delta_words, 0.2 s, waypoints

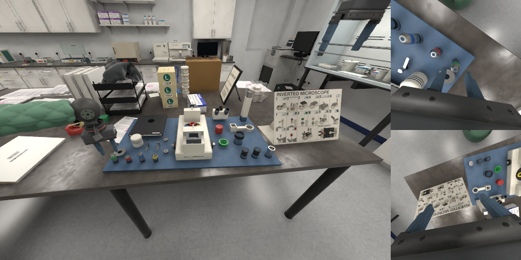R 511 39 544, 0 100 0, -100 0 -3, 110. L -393 433 421, 0 100 0, -92 0 -39, 42. Base. Head -1 36. Camera 1417, 0 60 80, 100 0 0

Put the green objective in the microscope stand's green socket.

R right 0 tipaway 0 L right 1 down 9 B500500500
